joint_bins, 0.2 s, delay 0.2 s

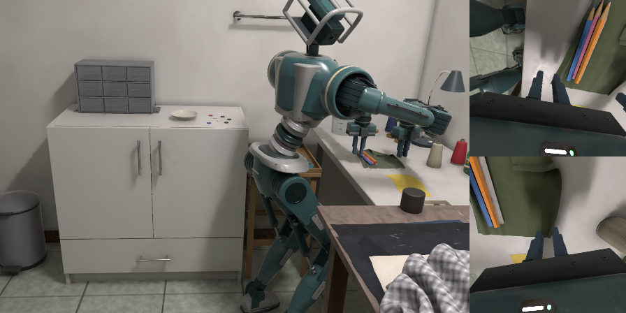R joints 73 24 -86 90 74 -87 -24, 471 -73 813, 0 0 -100, 100 0 0, 19. L joints 74 15 -95 118 -108 89 -5, 293 -5 820, 0 0 -100, 95 -30 0, 19. Torso joints 349. Base. Camera -842 -1400 1416, 36 87 -35, 93 -37 4

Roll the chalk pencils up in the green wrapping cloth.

130 119 127 121 129 128 100 44 129 144 128 139 128 127 123 45 128 128 128 128
